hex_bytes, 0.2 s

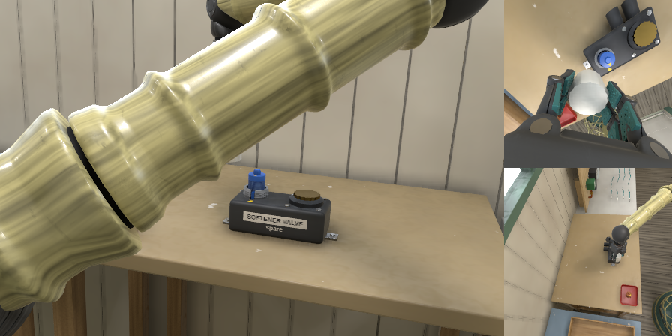R -37 209 986, 0 100 0, 43 0 -90, 55. Base. Camera 386, 1 26 96, 100 -4 0

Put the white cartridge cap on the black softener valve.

91E8B781181980837E97F800800800
